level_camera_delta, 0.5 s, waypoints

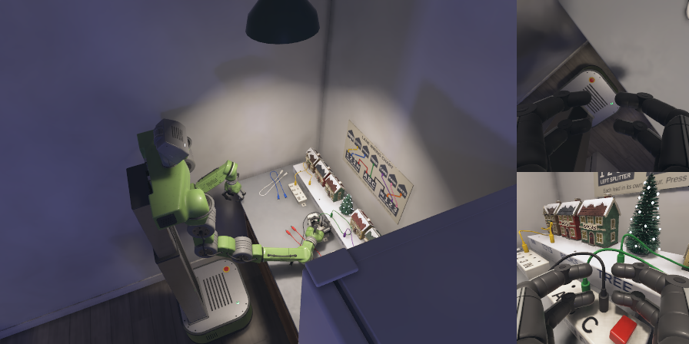R 246 1460 1054, 48 10 87, 88 0 -48, 20, tips 19 -19 131, 18 17 130, -18 18 130, -18 -18 131. L -235 1480 1248, -1 100 0, 95 1 -32, 25, tips 18 20 131, 18 -21 131, -18 -21 131, -18 21 130. Base. Camera 1532, -5 71 70, 100 7 0

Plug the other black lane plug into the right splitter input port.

R442417507473467509502t500500500i500502500m500502501r500499500 L499500500500500500501i500500500m500500500r500500500 B500500500
